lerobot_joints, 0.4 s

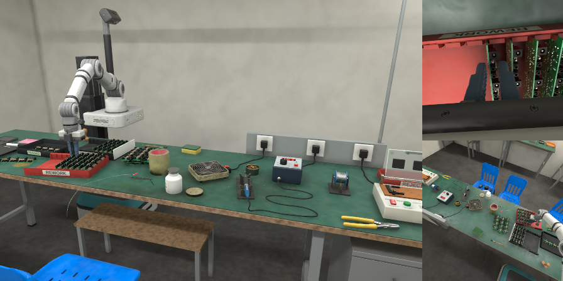R joints 72 60 64 0 56 6, 276 -663 54, 0 -1 -100, 98 21 0, 16. Torso joints 466. Base. Camera 1383 -1791 569, -31 90 -30, 95 32 0
{"j1.pos": 72.0, "j2.pos": 60.2, "j3.pos": 63.6, "j4.pos": 0.1, "j5.pos": 55.5, "j6.pos": 5.7, "grip.pos": 14, "t1.pos": 466.0, "forward.pos": 0.0, "left.pos": 0.0, "turn_left.pos": 0.0}

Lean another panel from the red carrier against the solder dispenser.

{"j1.pos": 71.9, "j2.pos": 59.5, "j3.pos": 63.9, "j4.pos": 0.0, "j5.pos": 55.9, "j6.pos": 5.8, "grip.pos": 0, "t1.pos": 466.1, "forward.pos": 0.0, "left.pos": 0.0, "turn_left.pos": 0.0}
